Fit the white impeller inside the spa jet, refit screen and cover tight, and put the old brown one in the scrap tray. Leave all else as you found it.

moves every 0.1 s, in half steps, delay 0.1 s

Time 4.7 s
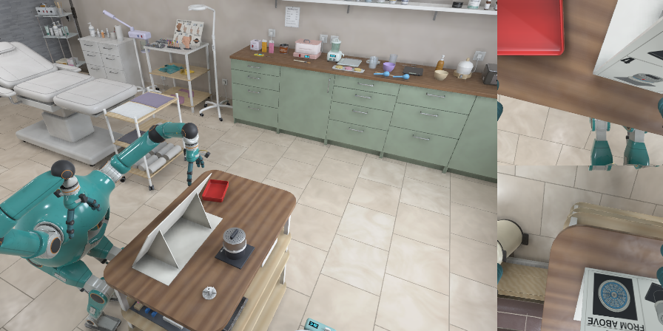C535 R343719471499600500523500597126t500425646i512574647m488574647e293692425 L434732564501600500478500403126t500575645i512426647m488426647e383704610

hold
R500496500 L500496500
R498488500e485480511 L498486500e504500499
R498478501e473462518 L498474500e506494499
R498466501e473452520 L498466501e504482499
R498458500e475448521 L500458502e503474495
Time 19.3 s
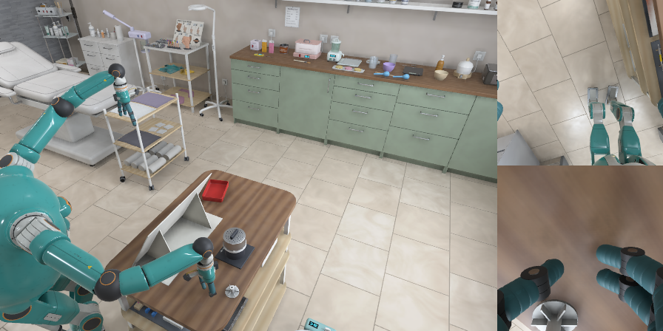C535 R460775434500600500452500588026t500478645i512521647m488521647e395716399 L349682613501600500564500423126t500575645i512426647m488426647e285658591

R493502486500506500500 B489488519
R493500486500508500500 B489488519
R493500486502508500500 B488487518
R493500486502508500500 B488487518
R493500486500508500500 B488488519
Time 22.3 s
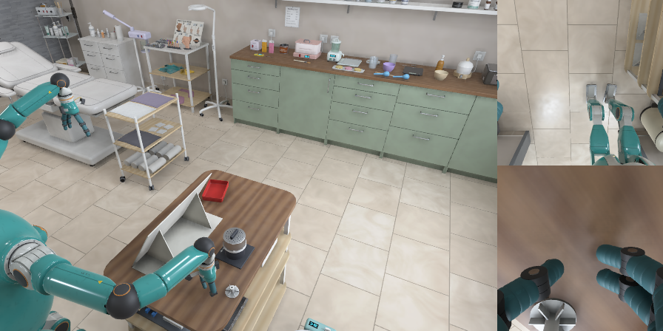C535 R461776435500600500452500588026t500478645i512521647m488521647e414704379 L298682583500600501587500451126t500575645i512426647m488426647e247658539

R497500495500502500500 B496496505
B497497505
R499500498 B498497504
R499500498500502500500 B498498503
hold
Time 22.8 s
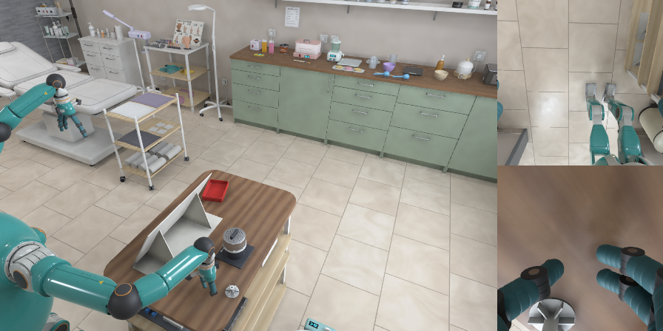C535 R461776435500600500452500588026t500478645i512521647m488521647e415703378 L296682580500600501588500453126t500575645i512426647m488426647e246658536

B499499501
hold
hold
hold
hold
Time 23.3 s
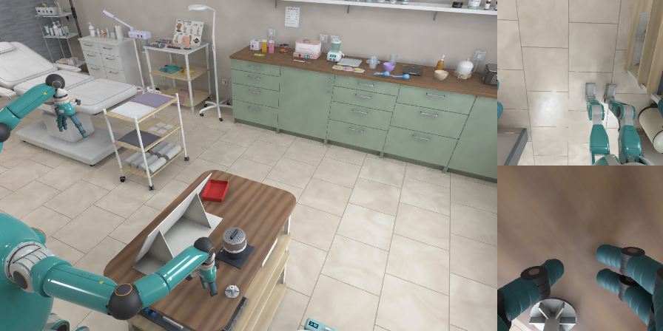C535 R462775435500600500452500588026t500478645i512521647m488521647e416703378 L295682580500600501588500453126t500575645i512426647m488426647e246658535

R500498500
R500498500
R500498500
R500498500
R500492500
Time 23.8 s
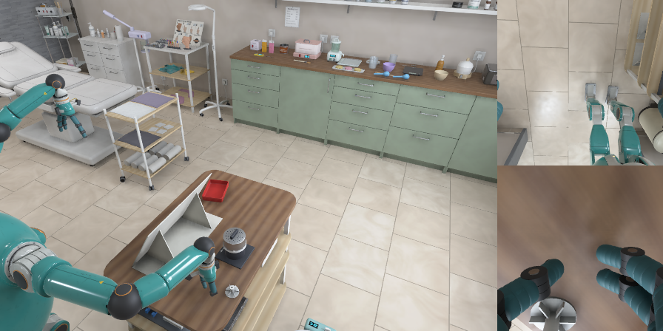C535 R462775435500600500452500588026t500478645i512521647m488521647e416703378 L295682580500600501588500453126t500575645i512426647m488426647e246658535

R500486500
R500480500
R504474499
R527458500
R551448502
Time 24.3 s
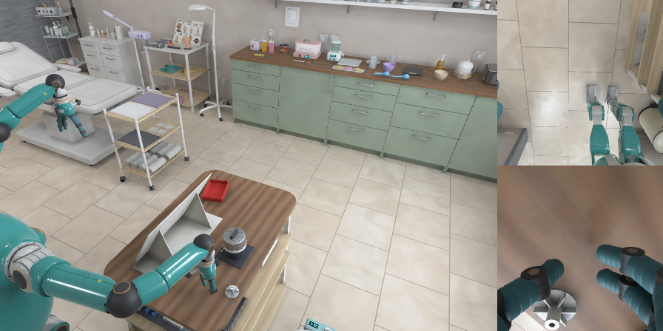C535 R462772435500600500452500588026t500478645i512521647m488521647e416700378 L295682580500600501588500453126t500575645i512426647m488426647e246658535

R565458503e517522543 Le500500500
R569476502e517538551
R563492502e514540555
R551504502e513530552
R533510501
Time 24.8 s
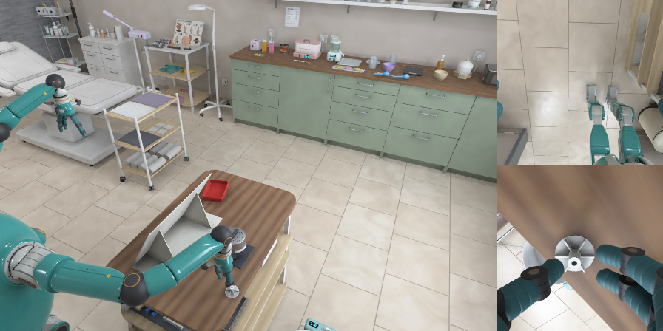C535 R478762436499600500452500588026t500478645i512521647m488521647e420706390 L295682580500600501588500453126t500575645i512426647m488426647e245658535

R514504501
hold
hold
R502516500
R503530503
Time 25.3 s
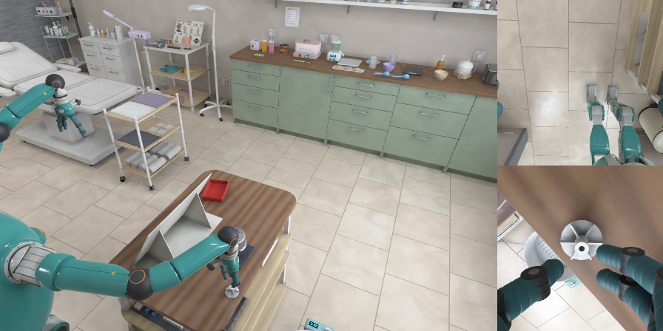C535 R482763436500600500452500588026t500478645i512521647m488521647e420708395 L295682580500600501588500453126t500575645i512426647m488426647e245658535

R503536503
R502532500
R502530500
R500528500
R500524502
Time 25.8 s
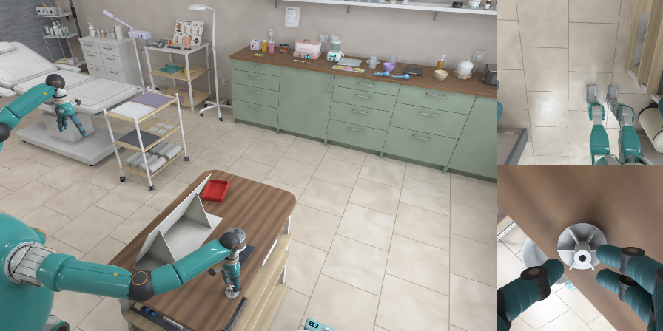C535 R483771436500600500452500588026t500478645i512521647m488521647e420712396 L295682580500600501588500453126t500575645i512426647m488426647e245658535

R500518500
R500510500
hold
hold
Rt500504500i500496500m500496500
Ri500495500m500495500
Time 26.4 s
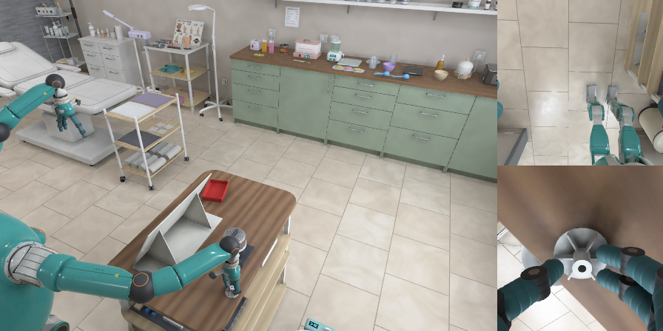C535 R483776436500600500452500588026t500478645i512521647m488521647e420714396 L295682580500600501588500453126t500575645i512426647m488426647e245658535

Rt500504500
Rt500504500i500495500m500495500
Rt500504500i500495500m500495500
Rt500504500i500495500m500495500
Rt500504500i500495500m500495500
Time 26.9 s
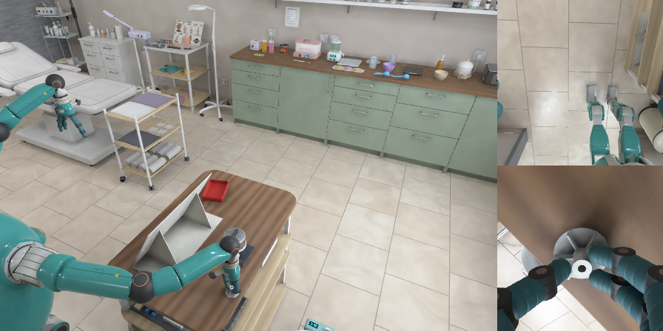C535 R483776436500600500452500588012t500484645i512514647m488514647e420714396 L295682580500600501588500453126t500575645i512426647m488426647e245658535

Rt500504500i500495500m500495500
Rt500499500i500499500m500495500
Rt500499500m500495500
Rt500502499i500498499m500499499
Rt500508497i500494498m500497498
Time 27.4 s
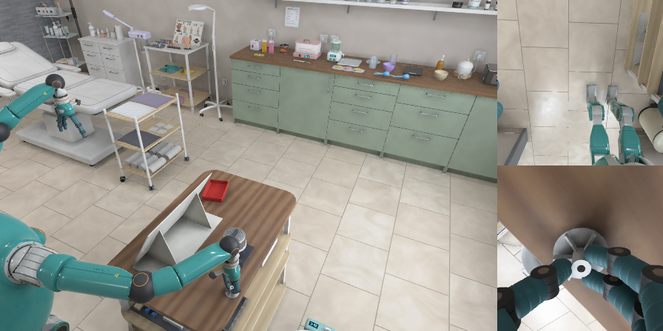C535 R483775436500600500452500588008t500485646i512512647m488508647e420714396 L295682580500600501588500453126t500575645i512426647m488426647e245658535

Rt500512496i500492497m500495497
Rt500510496
R500498500i500492497m500494498
R500492500
R500484500
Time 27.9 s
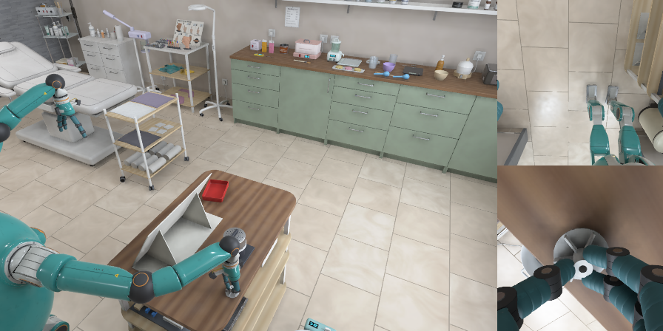C535 R483775436500600500452500588004t500488645i512511647m488509646e420714396 L295682580500600501588500453126t500575645i512426647m488426647e245658535

R500478500i500491497m500493497
R498468500t500509497
R492442506
R484414515t500510496i500491496m500493497
R477398519
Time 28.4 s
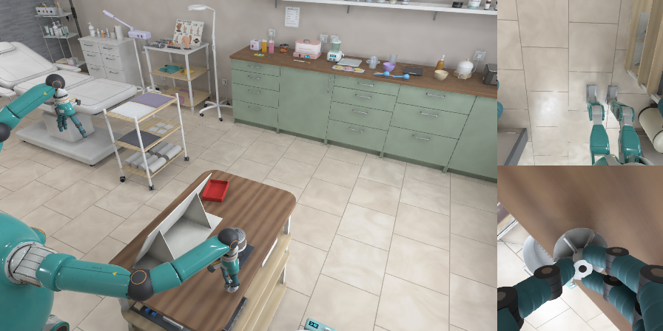C535 R482764437500600500452500588004t500488645i512510647m488508646e420710395 L295682580500600501588500453126t500575645i512426647m488426647e245658535

R473398520
R472398522i500491496m500492497
R472398522t500511495i500490496
R472398524m500492496
R472398524e499454520 Le502500500
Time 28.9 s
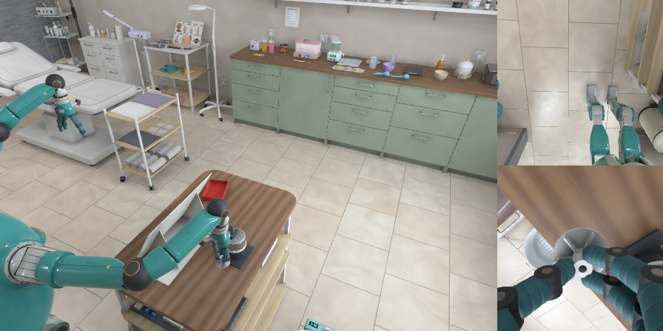C535 R475738443500600500452500588004t500488645i512510647m488508646e420698395 L295682580500600501588500453126t500575645i512426647m488426647e245658535

R472404524t500512495m500491496e495450521
R475408521e494454525
R479424520e495456523
R482440514e492456515
R485448513e491452510
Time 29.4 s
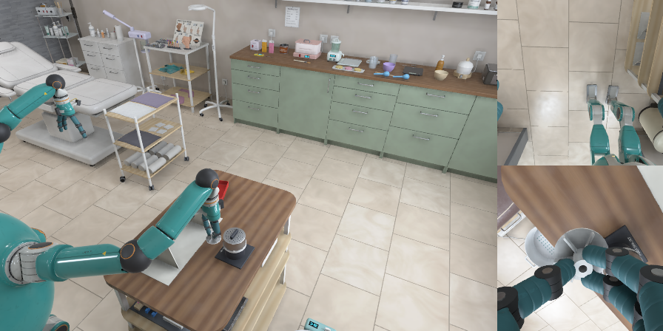C535 R468711450500600499452501588003t500488645i512510647m488508646e420686402 L295682580500600501588500453126t500575645i512426647m488426647e246658535

R487454513e489458512
R487450513502500500500e487454511
R487454511e487458511
R492470506e490474506
hold
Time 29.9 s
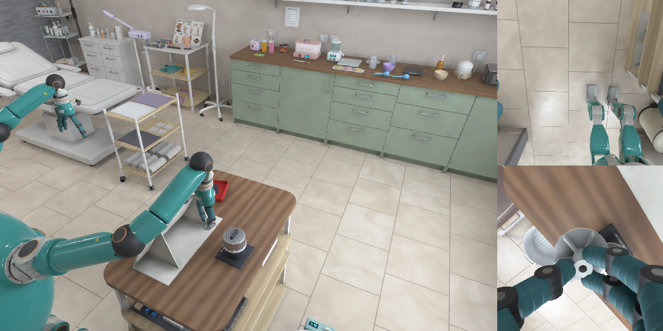C535 R464699453500600500452500588003t500488645i512510647m488508646e417673405 L295682580500600500588500453126t500575645i512426647m488426647e246658535

R500502500
hold
hold
B502503497
B506509492
B511516486
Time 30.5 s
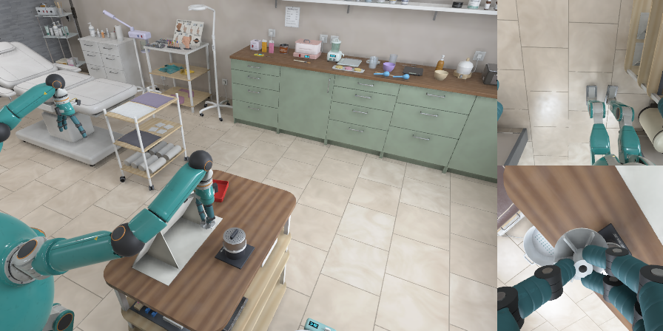C535 R464698452500600500452500588003t500488645i512510647m488508646e416672405 L296682580500600501588500453126t500575645i512426647m488426647e246658536

B516522482
B519526478
Ri500489495m500492497 B521529474
B523532471
B524534470
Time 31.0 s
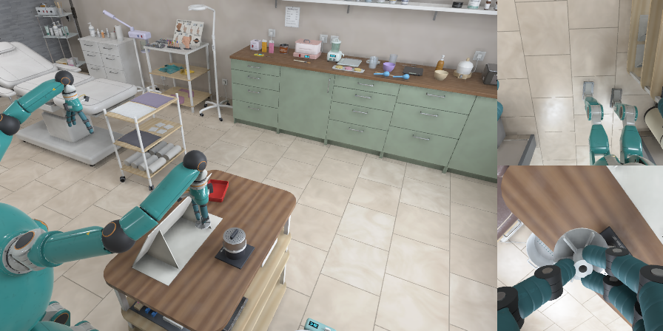C535 R460698453500600500458500591003t500488645i512510647m488508646e408672408 L300682591500600501585500448126t500575645i512426647m488426647e248658551

B524533470
B524532472
B522530474
B519526477
B515521480
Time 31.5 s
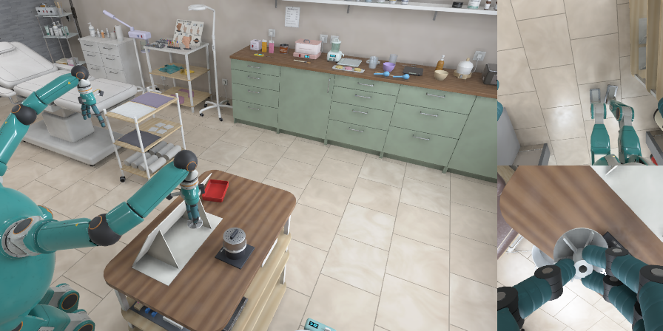C535 R452698453500600500469500595003t500488645i512510647m488508646e396672415 L310682609500600500578500438126t500575645i512426647m488426647e253658574

B511516485
B507510491
hold
B503502499
B506503499
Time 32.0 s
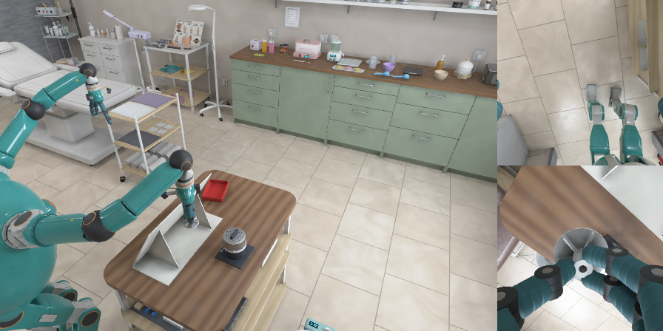C535 R449698453500600500474500597003t500488645i512510647m488508646e392672417 L315682616501600500575500434126t500575645i512426647m488426647e256658584

B511506498
B517508497
B522511495
B526513494
B530515494
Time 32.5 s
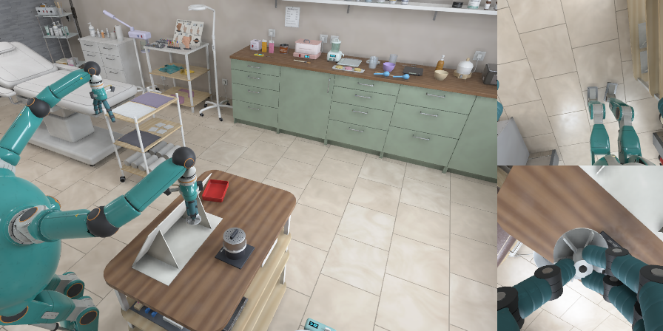C535 R451698459500600500475500597003t500488645i512510647m488508646e393672424 L319682623501600501574500433126t500575645i512426647m488426647e259658592

B534517493
B537519492
B541520491
B545522491
B549524490
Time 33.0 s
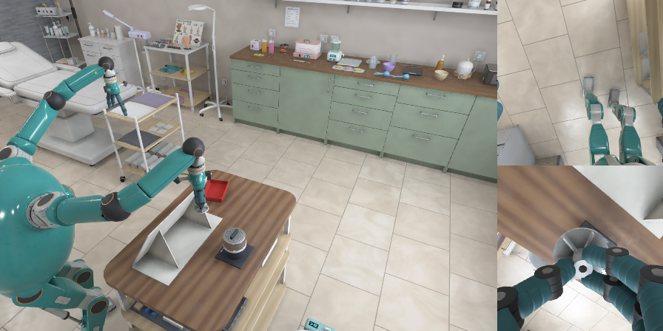C535 R457698474500600500478500597003t500488645i512510647m488508646e398672441 L329682642501600501572500431126t500575645i512426647m488426647e269658612

B552525489
B555526489
B557528488
B560529488
B562530487
